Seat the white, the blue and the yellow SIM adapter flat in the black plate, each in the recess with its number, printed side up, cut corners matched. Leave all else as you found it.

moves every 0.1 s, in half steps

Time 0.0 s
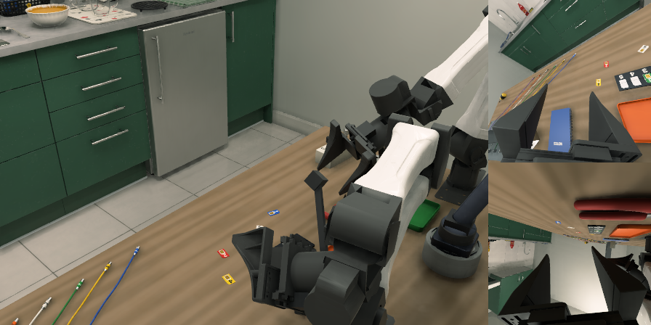C530 R548631466417542464549525416075 L504618396422545544562566542075

L500500500500500500460
L497502500495506506460
L491506497486514515460
L489510498478524523467
L486514498474534528500
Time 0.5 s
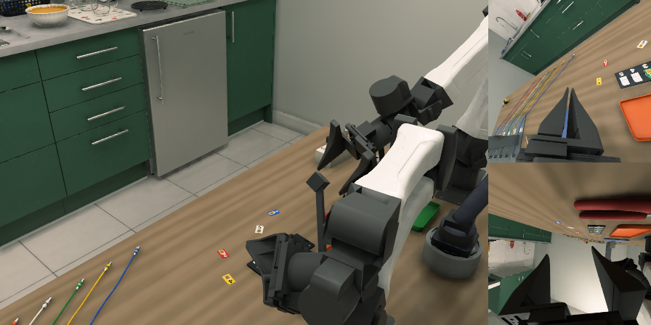C530 R548631466417542464549525416075 L504619397424544547562571534005

L483512498474534528500
L483504498473532529500
L483498498473528529500
L486494498474526528500
L486498498472528526500
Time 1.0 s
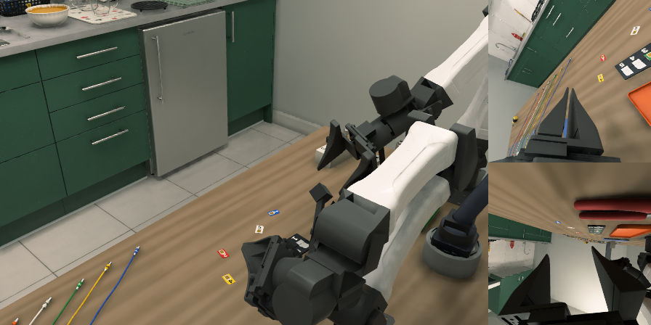C530 R548631466417542464549525416075 L502621397429543555559579515005

L486508498468532525500
L483512498464536527500
L481514496461540529500
L479514496460542531500
L479514496459542532500
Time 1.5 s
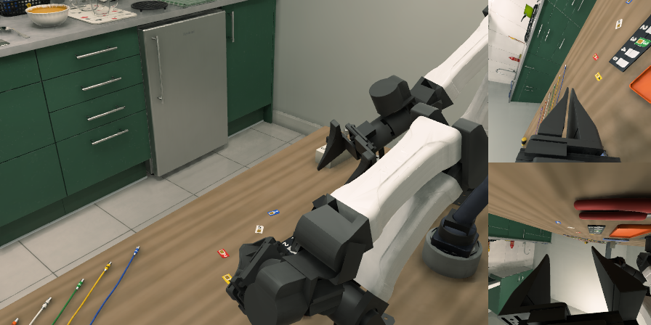C530 R548631466417542464549525416075 L502623399438544565552585493005

L479516496459542532500
L479516496459542532500
L479516496459542532500
L479516496460544534500
L477518498460544534500
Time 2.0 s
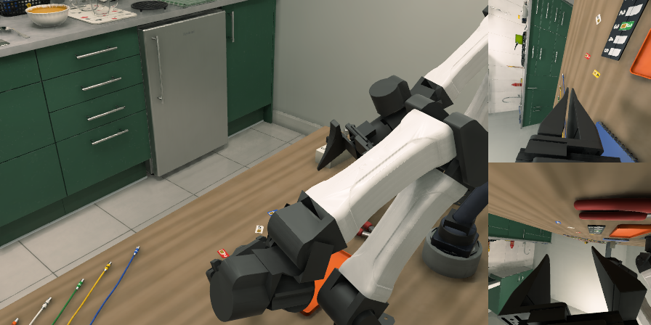C530 R548631466417542464549525416075 L500625401450547573536588468005

L477518498461544532500
L477520498461544532500
L476520499461544532500
L482520499464544529500
L490520502467544524500
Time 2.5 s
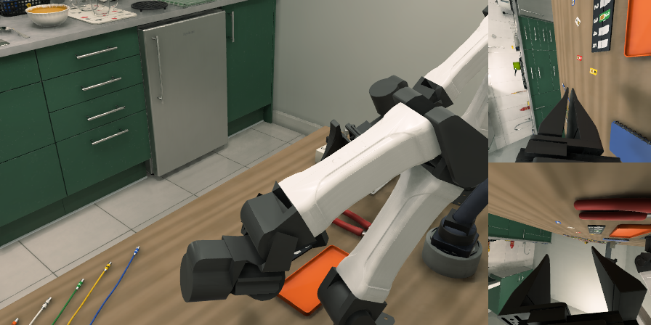C530 R548631466417542464549525416075 L499628404464553576514584448005

L494518503468544522500
L494518503467544521500
L496518504467546521500
L497518503467544521500
L496520502467544521500
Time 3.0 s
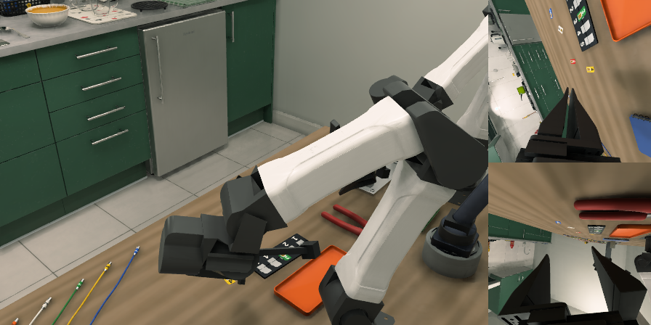C530 R548631466417542464549525416075 L498630406475560576491576436005

L496520502467544521500
L494520500467544521500
L494518500467544521500
L494518500467544521500
L496518499467546521500
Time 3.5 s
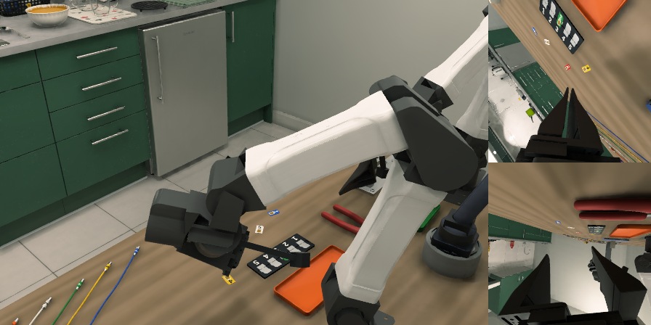C530 R548631466417542464549525416075 L497633409486570570462562431005

L494520497467546521500
L494520497467544521500
L493518496467544521500
L491518497465544522500
L490516496467544524500
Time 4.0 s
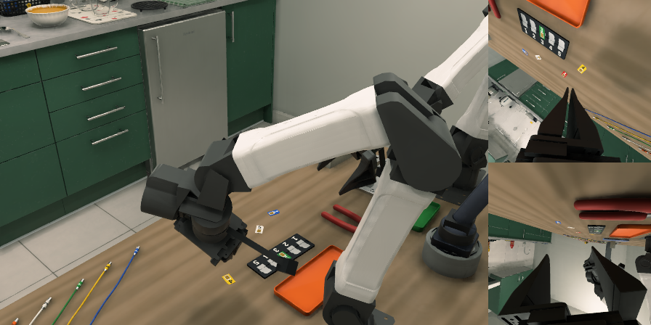C530 R548631466417542464549525416075 L497636411494579561438545436005

L490518496467544524500
L487516496468540522500
L481514496474536522500
L476510499477530522500
L469508501481526523500
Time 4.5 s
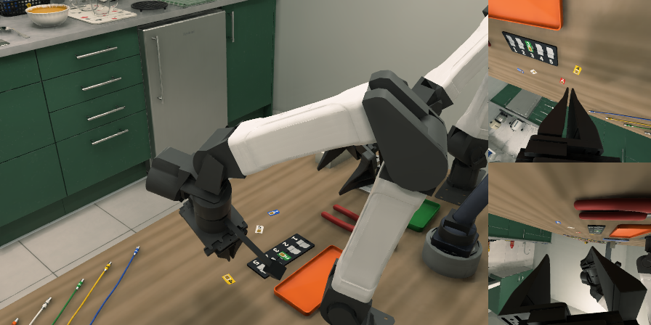C530 R548631466417542464549525416075 L496638412497586551421529446005

L469508504480528525500
L468508508478534529500
L466510509475538529500
L466510509473542532500
L473518505471544531500
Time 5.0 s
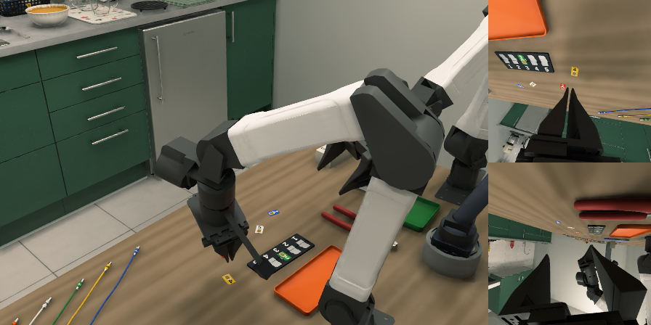C530 R548631466417542464549525416075 L496641414498591541409515460005

L484528499470544526500
L490530496472542523500
L493530496474536519500
L496528493479528516500
L497524494483522512500
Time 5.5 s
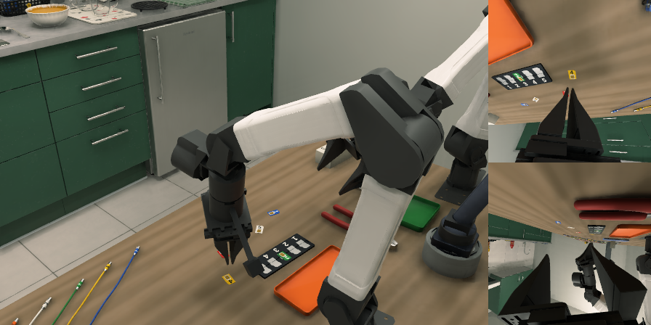C530 R548631466417542464549525416075 L496644415496595530402502480005

L496520496
L494516497492510506500
hold
hold
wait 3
L495524509501502501500
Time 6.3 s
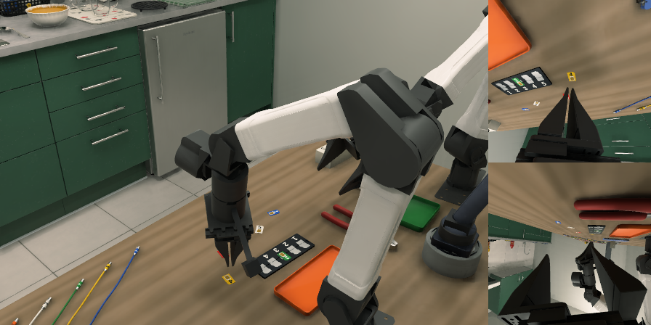C530 R548631466417542464549525416075 L496644414495596528401500483005

L496538519506500500500
L499552521507500498500
L503562517506500497500
L506554514506500497500
L509544511504500496500
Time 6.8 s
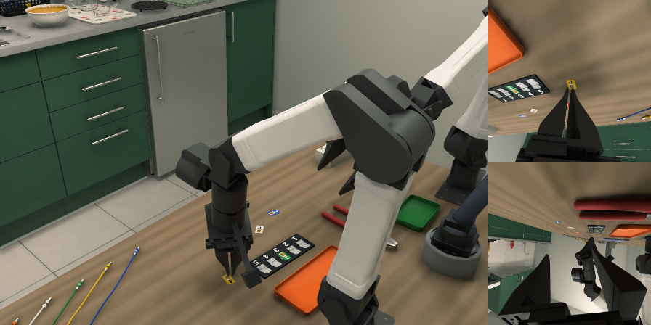C530 R548631466417542464549525416075 L497651415496596528401501483005

L511534500500500494500
L511528491496498493500
L494520497496492499500
L475514509499484504500
L457512525502472510500
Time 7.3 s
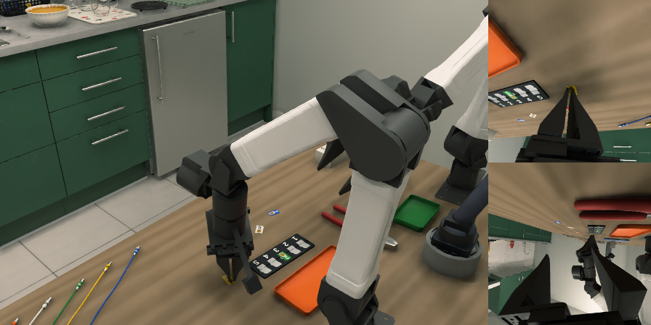C530 R548631466417542464549525416075 L497654414497596527402502482006

L440510540505462513500
L433510547506454514500
L431512550508450515500
L432512549506450514500
L435514546506452514500
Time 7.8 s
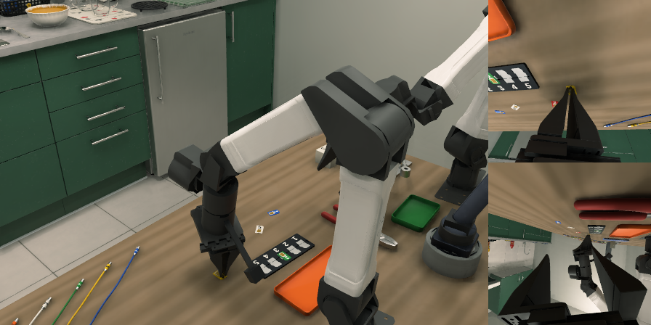C530 R548631466417542464549525416075 L492654418490596525408501461006

L435516546506460511500
L439518544505468510500
L446520540503480503500
L451524534503492497500
L451526531501498496500
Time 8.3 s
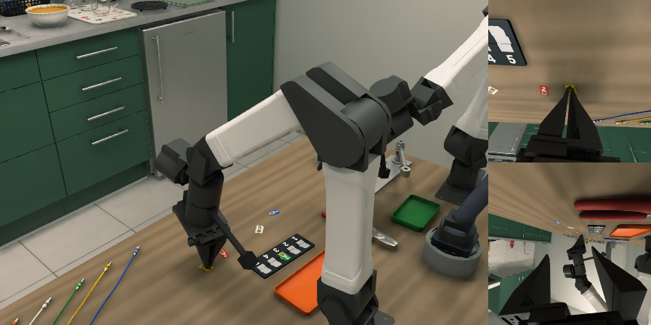C530 R548631466417542464549525416075 L484654424485596525415500447005

L451526531500500494500
L453528533
L450530533
L454532531
L463532525
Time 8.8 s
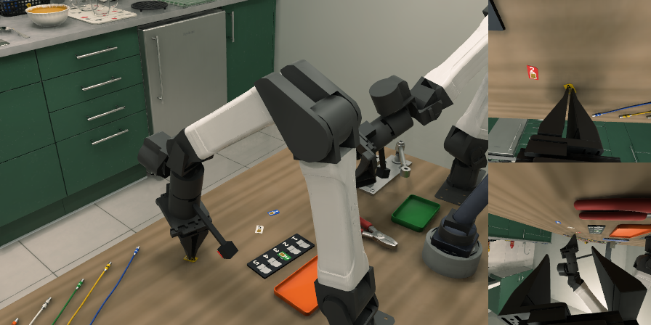C530 R548631466417542464549525416075 L476654430485596525416501446005

L483532512497498494500
L504532498496498493500
L513532493494498492500
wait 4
L501498496499496499500
L493470502503492503500
L492470503504482507500
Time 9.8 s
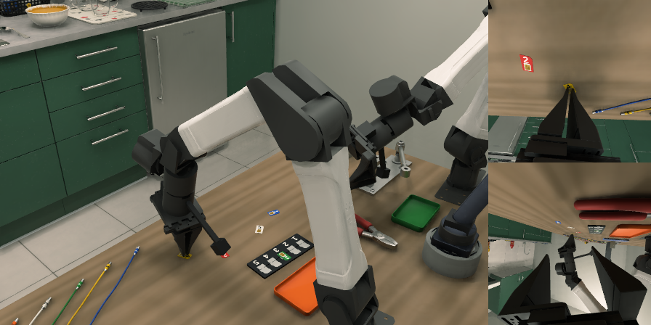C530 R548631466417542464549525416075 L473654431485596525416501446006

L490476505503470508500
L492478503503456511500
L490478502503446511500
L492482503505440513500
L494486503505440513500
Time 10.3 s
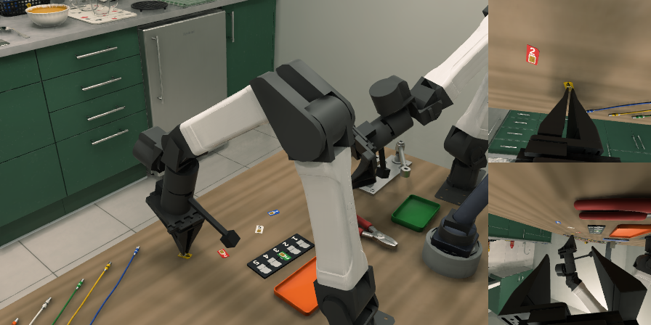C530 R548631466417542464549525416075 L473652431479595521430500429005

L496492504505440510500
L496496502505440510500
L497510500502446507500
L500522497497454503500
L501522499497466503500
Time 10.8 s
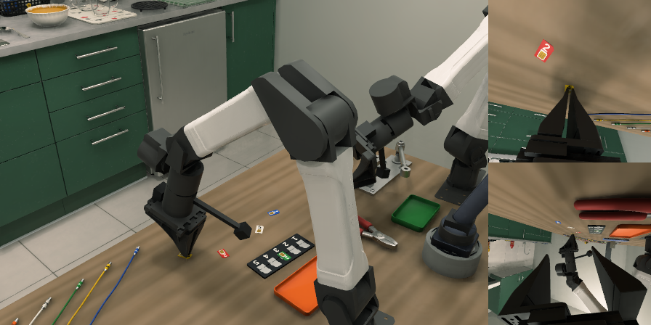C530 R548631466417542464549525416075 L474653431473595514452499412005

L503524497496476502500
L512530490494486495500
L521538484491494489500
L508538491495504490500
L493538502498512493500
L475536515503526497500
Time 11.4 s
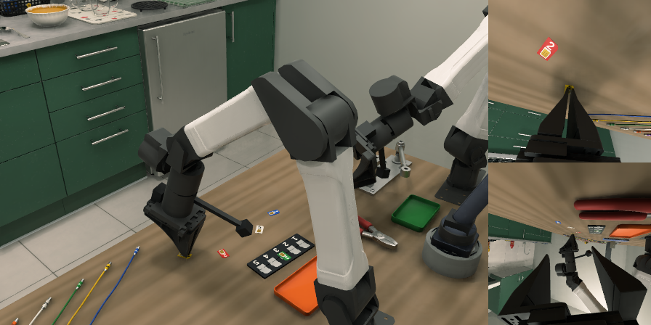C530 R548631466417542464549525416075 L474654431473595512457499410005

L461534527503540500500
L461536527503546497500
L468540519500546492500
L471542519498536490500
L469546521497524489500
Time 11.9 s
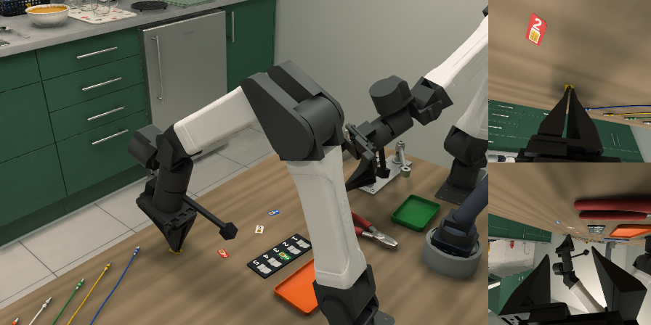C530 R548631466417542464549525416075 L468654435475595519440500420005

L467548524497512489500
L464552524497504489500
L461554518495508490500
L458558515495516490500
L457560514495522490500
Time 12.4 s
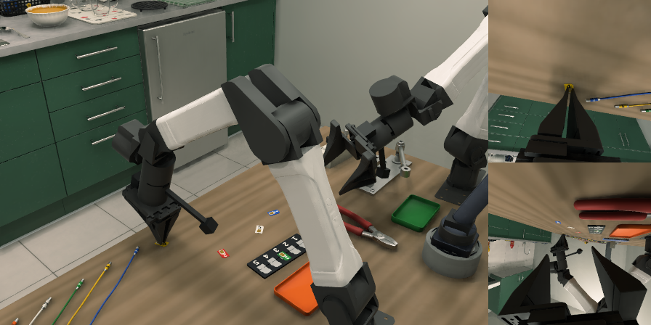C530 R548631466417542464549525416075 L459654441476595521436500423005

L458562513495522490500
L468564511
L479564508
L497560497493506487500
L512554490490502488500
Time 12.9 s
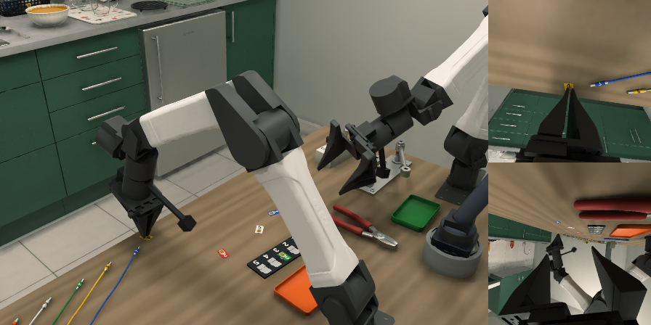C530 R548631466417542464549525416075 L451654446475594524431500428005

L521552484
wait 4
L515526487494500492500
L508500491496500496500
L503474497500500500500
L497452503503496506500
L494446503503486506500
L493446504503474508500
L489458506505462510500
L489476506503454511500
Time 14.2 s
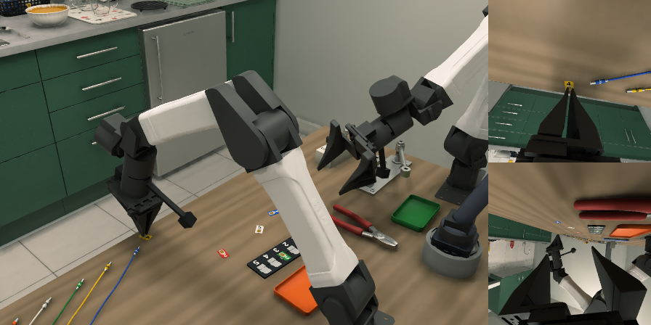C530 R548631466417542464549525416075 L451652446473594523435500424005

L496506504500456506500
L501532501496462502500
L503538500496470502500
L506540497496478499500
L514548485491488492500
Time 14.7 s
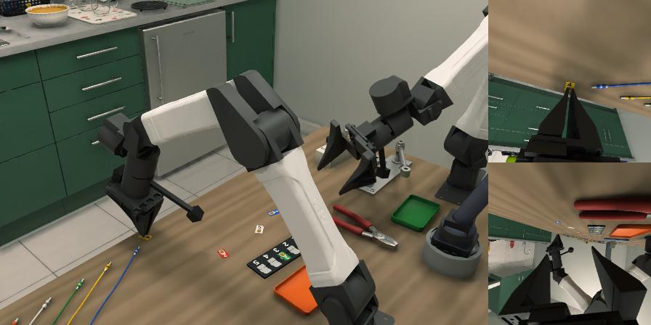C530 R548631466417542464549525416075 L451653446469594517450499413005

L521554481491496486500
L512550484493504487500
L503544491497510489500
L500542497497524489500
L499540499497536489500
L499540501497544489500
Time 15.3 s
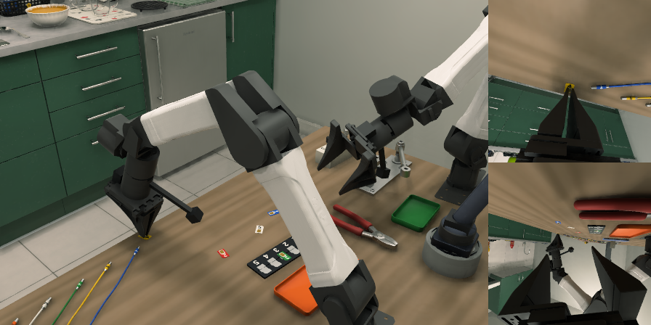C530 R548631466417542464549525416075 L450654446471594518447500415005

L500540500497546489500
L501542501497546489500
L500542500497540489500
L500542500497530489500
L500542497497518489500
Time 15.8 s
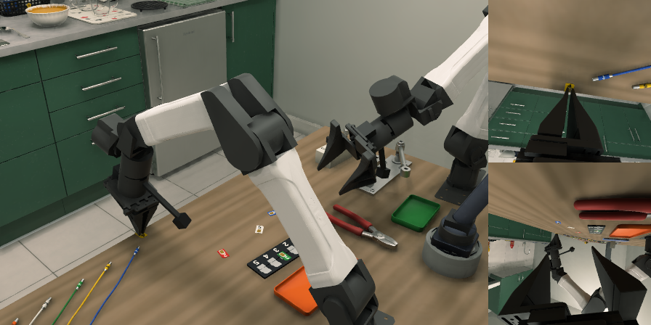C530 R548631466417542464549525416075 L448654448475594525430500428005

L503542497
L505542494
hold
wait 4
L508542494
L507544496
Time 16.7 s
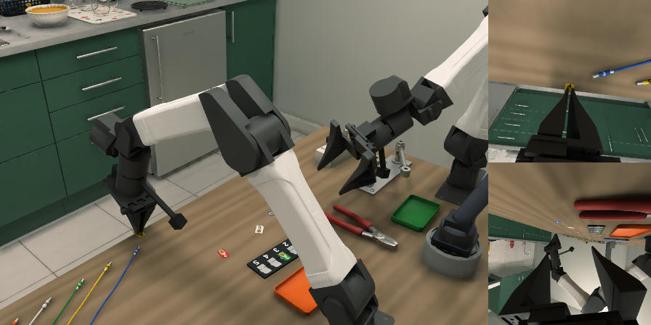C530 R548631466417542464549525416075 L447654448476594526428500431005

L506544497
L508544497494504489500
L519550488491502486500
L528552482488502486500
L524532484491500489500
L515506490494500495500
L507478496499500499500
L499458501502500504515
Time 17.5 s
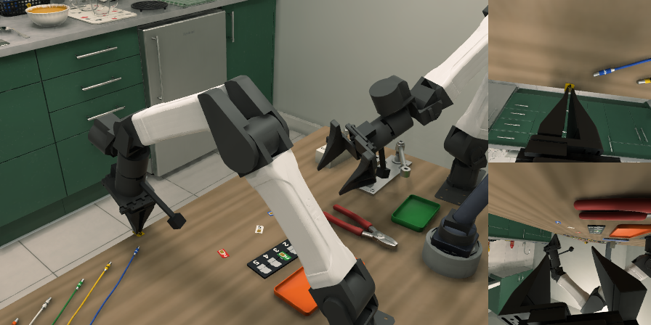C530 R548631466417542464549525416075 L447653449475593526428500431005

L499474504497496500500
L497494506494492497500
L488502513494490497500
L484514517494488497500
L490530513
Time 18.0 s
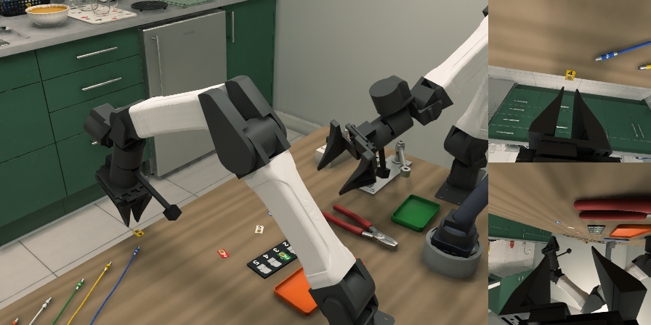C530 R548631466417542464549525416075 L444650452473592527430500429020

hold
L510530498
hold
hold
hold
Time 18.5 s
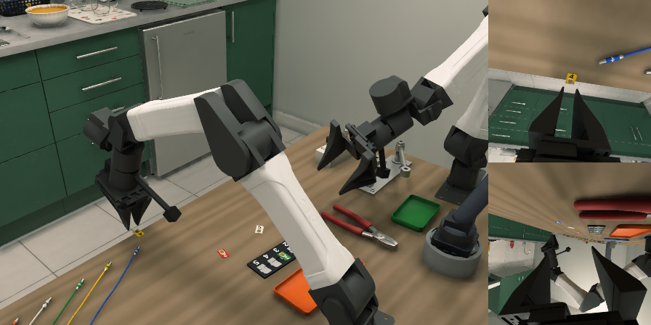C530 R548631466417542464549525416075 L444652452474593525431500428020

hold
hold
hold
hold
hold
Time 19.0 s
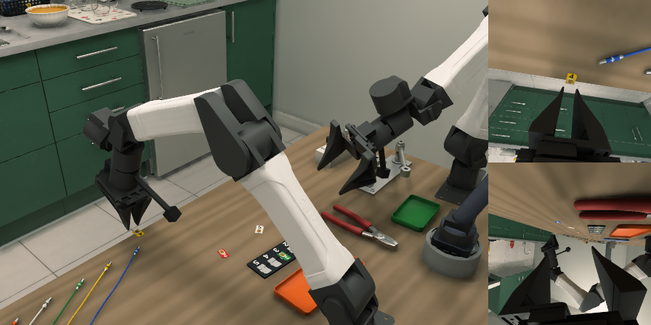C530 R548631466417542464549525416075 L444652452474593525431500428020

hold
hold
hold
L511522500494498495500
L516528501494498492500
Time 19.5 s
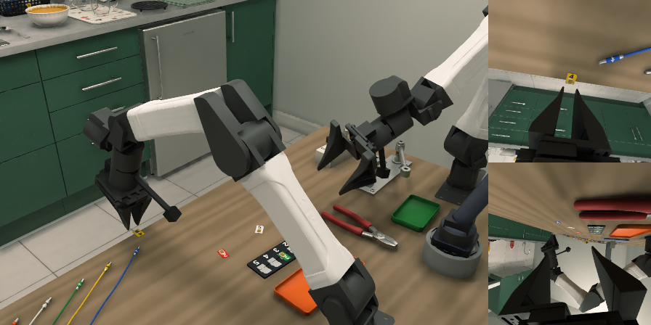C530 R548631466417542464549525416075 L444652452474593525431500428020

L518532498494500489500
L520536497
L520536497
L518534495494498489500
hold
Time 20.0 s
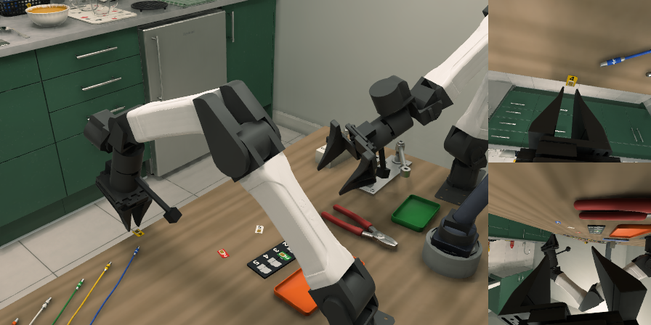C530 R548631466417542464549525416075 L444653452475594525431500428020

L518532495
hold
hold
hold
hold
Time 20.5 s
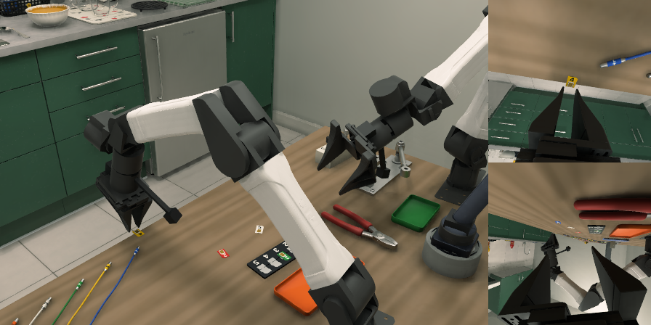C530 R548631466417542464549525416075 L444654452475594525431500428020

hold
hold
hold
hold
hold
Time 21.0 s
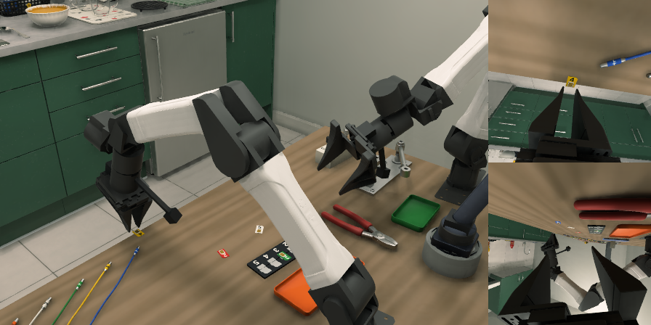C530 R548631466417542464549525416075 L444654452475594525431500428020

L521528495494498489500
hold
L522528494493498487500
hold
hold
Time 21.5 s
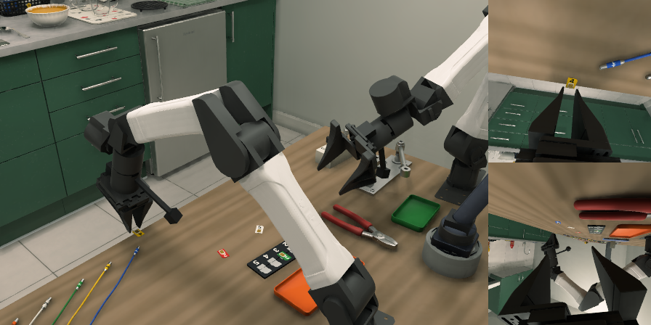C530 R548631466417542464549525416075 L445654452476594524431500428020

hold
hold
hold
hold
hold
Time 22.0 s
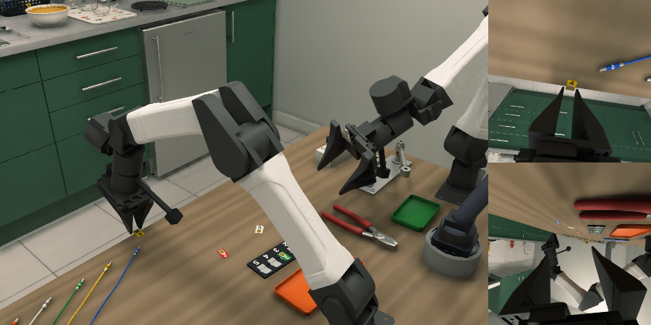C530 R548631466417542464549525416075 L445654451477594523431501428020

hold
hold
hold
L514522500496498493497
hold
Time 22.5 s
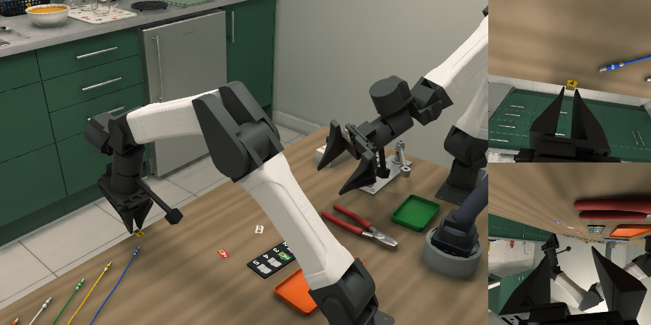C530 R548631466417542464549525416075 L445654451477594523431501428018

L514522500496498493494
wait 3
L507486504501498499500
L500454508506498505500
L502438507509498514500
L510426504512496522500
L541416495516496529500
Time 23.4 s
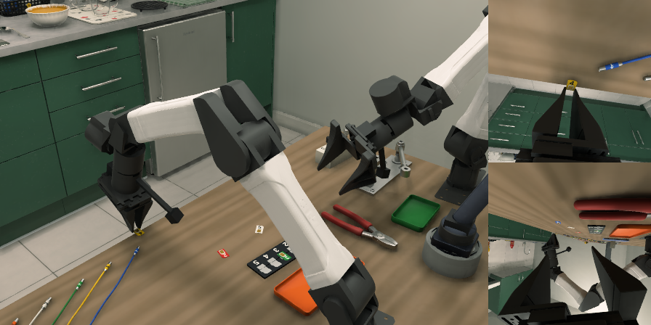C530 R548631466417542464549525416075 L446652451476594524431500428014

L569412488519496532500
L591422482521498533500
L603436479521498533500
L608452473519496532500
L609464468518494531500
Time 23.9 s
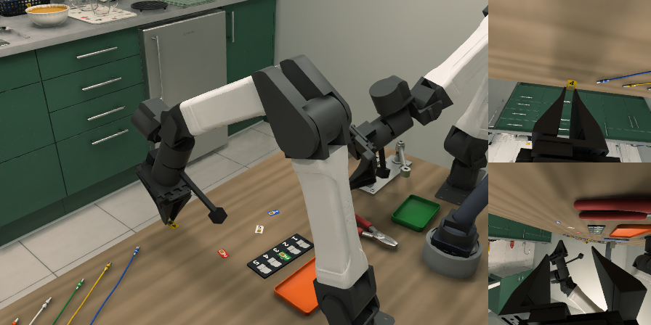C530 R548631466417542464549525416075 L467643444466589531429497430014

L607472466518492528500
L605476464518492528500
L605482464518490528500
L604490463516490526500
L589500463
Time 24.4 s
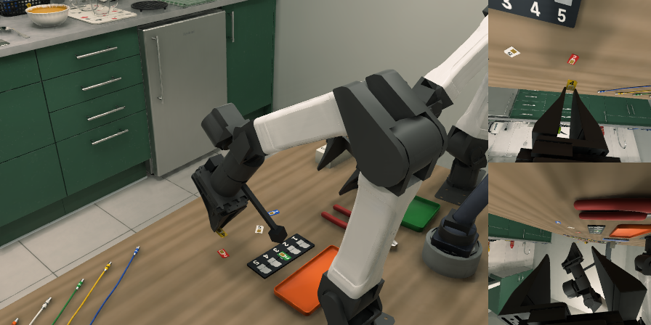C530 R548631466417542464549525416075 L491641436457582538428494431014

L572508461509488517500
L561512459506488514500
L558514461505488513500
L559514476510492515500
L556514490516496518500
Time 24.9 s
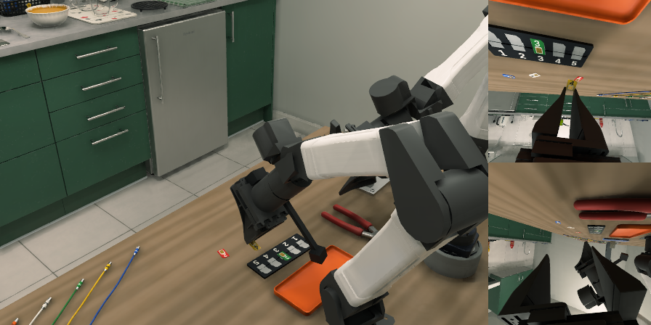C530 R548631466417542464549525416075 L506643430451577541429492431014

L547520494515498514500
L530522498512498511500
L510514501
hold
hold
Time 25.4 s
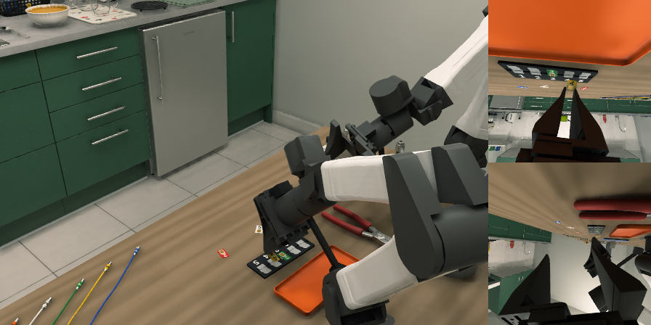C530 R548631466417542464549525416075 L514647428450574544427490433014

L493494507
hold
hold
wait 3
L499502516508496500500
L503508523507496496500
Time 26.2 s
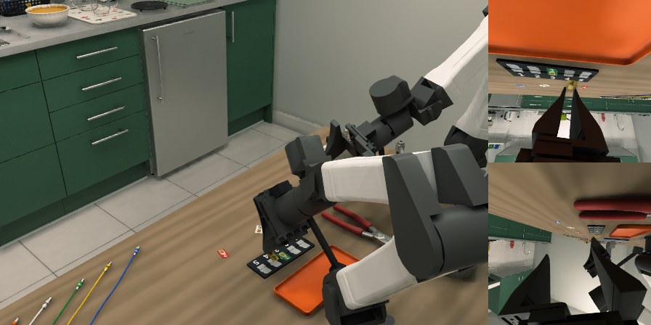C530 R548631466417542464549525416075 L514647428449573545428491432014

L505516521504496496500
L506520514497498494500
L503516511498498496500
L502508510
L500502511504498498500
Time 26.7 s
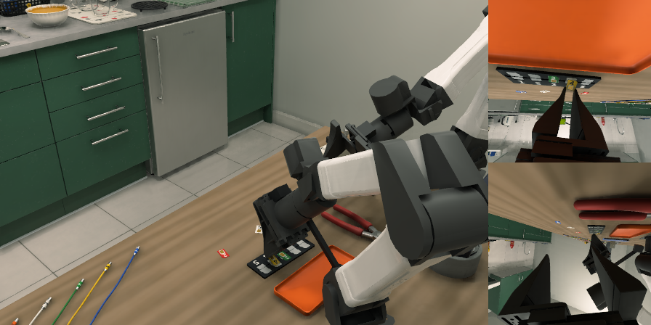C530 R548631466417542464549525416075 L515650428450576541428490432014

hold
L499498513
hold
hold
L500500511504498498500
L499502510
L499502510503498500500
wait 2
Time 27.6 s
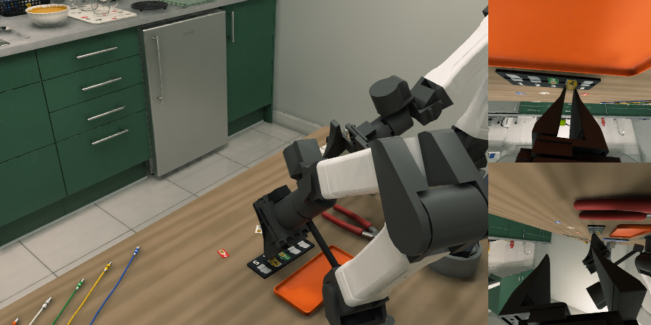C530 R548631466417542464549525416075 L515651428450577541428490432014

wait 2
L507506498500492494500
L512512487498488490500
L512514484497486489500
hold
L511512483
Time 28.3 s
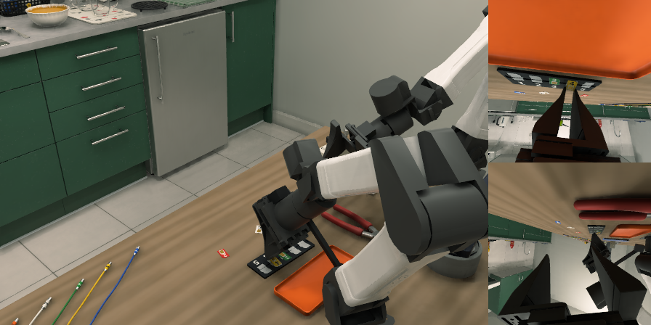C530 R548631466417542464549525416075 L515651428451577540430492429014

hold
hold
hold
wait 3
L508510486493496496504
hold
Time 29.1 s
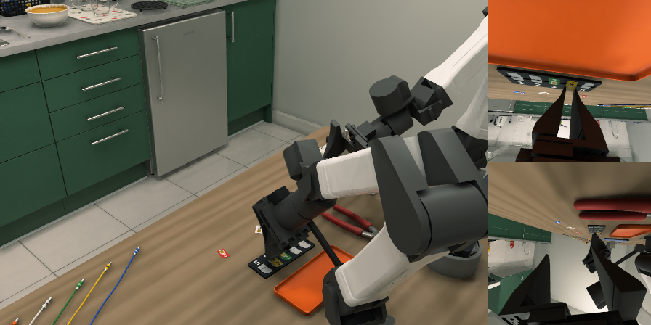C530 R548631466417542464549525416075 L515651428451577540431493428016

hold
L507510487
L507504490493502493500
L510496493490510485500
L513490493487514476500
L515482495483518468500
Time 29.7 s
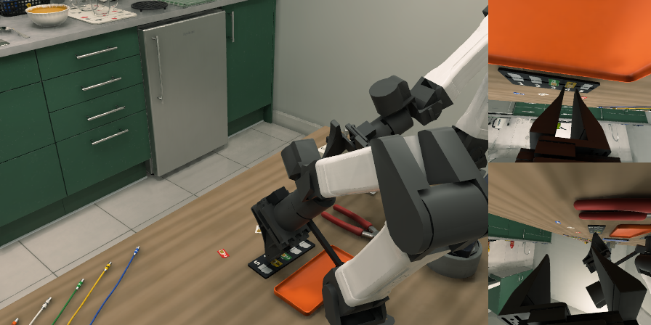C530 R548631466417542464549525416075 L515651427453580538431494428018

L515480495485516466500
L515484495485516469500
L515490492486512474500
L515494492
L511496494
